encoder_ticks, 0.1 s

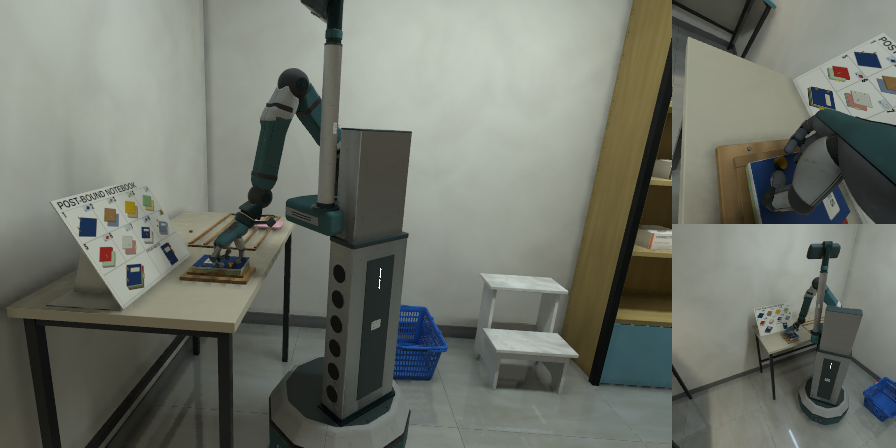R joints -89 34 134 -25 0, 54 446 35, 0 0 -100, 2 100 0, 16, tips 17 25 106, 17 69 107, 7 44 74. Torso joints 637. Base. Camera -1003 956 477, 73 -64 -25, -65 -76 6
1038,2433,3571,1767,2050,16,17,25,106,17,69,107,7,44,74,637,0,0,2048

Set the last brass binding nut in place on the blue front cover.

1037,2424,3572,1774,2050,16,17,26,106,17,70,107,7,44,74,637,0,0,2048
